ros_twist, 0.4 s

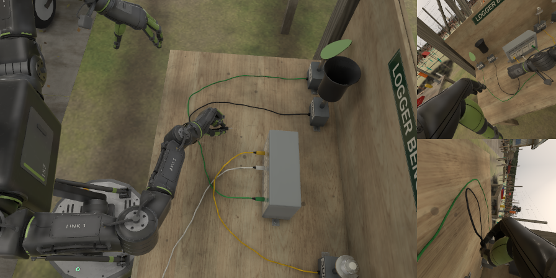R 597 135 74, 75 -3 -66, 6 100 3, 1, tips 15 36 123, 16 59 125, 7 45 62, -10 43 56, -22 42 51. L 361 272 345, 0 0 -100, -100 0 0, 96, tips 15 12 123, 21 -106 124, 4 -106 125, -13 -107 122, -28 -104 102. Base. Camera 498 -407 1074, 4 45 -89, 100 -8 1

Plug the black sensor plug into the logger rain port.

right_twist: {linear: {x: 0.046, y: -0.195, z: 0.011}, angular: {x: 0.00, y: 0.01, z: -0.11}}
right_gripper: {position: 0.000}
right_thumb: {thumb_x: 0.000, thumb_y: 0.000, thumb_z: 0.000}
right_index: {index_x: 0.000, index_y: 0.000, index_z: 0.000}
right_middle: {middle_x: 0.000, middle_y: 0.000, middle_z: 0.000}
right_ring: {ring_x: 0.000, ring_y: 0.000, ring_z: 0.000}
right_little: {little_x: 0.000, little_y: 0.000, little_z: 0.000}
left_twist: {linear: {x: 0.001, y: -0.001, z: 0.000}, angular: {x: 0.00, y: 0.00, z: 0.00}}
left_gripper: {position: 0.096}
left_thumb: {thumb_x: 0.000, thumb_y: 0.000, thumb_z: 0.000}
left_index: {index_x: 0.000, index_y: 0.000, index_z: 0.000}
left_middle: {middle_x: 0.000, middle_y: 0.000, middle_z: 0.000}
left_ring: {ring_x: 0.000, ring_y: 0.000, ring_z: 0.000}
left_little: {little_x: 0.000, little_y: 0.000, little_z: 0.000}
cmd_vel: {linear: {x: 0.000, y: 0.000}, angular: {z: 0.000}}
